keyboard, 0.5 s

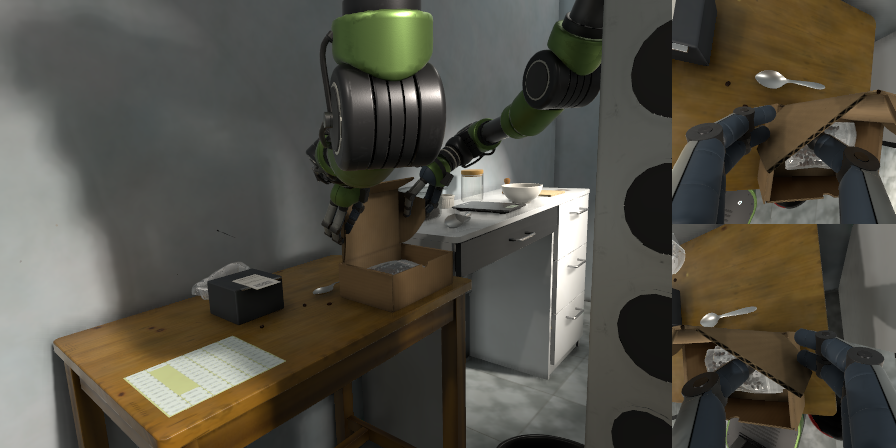R 187 189 1148, -49 86 14, 68 28 68, 23, tips 0 -21 145, 12 18 146, -12 19 147. L 4 189 956, -16 86 49, 64 -28 71, 17, tips 0 16 145, 12 -16 146, -12 -20 147. Base. Camera 351, -1 18 98, 100 6 0

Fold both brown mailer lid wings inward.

R> d8 f4 w20 i22 q30 l9 z7 thumb 0 -6 0 index 0 4 0 middle 0 7 -1 L> a19 f5 s9 k10 e31 j21 z11 thumb 0 7 0 index 0 -4 0 middle 0 -6 0
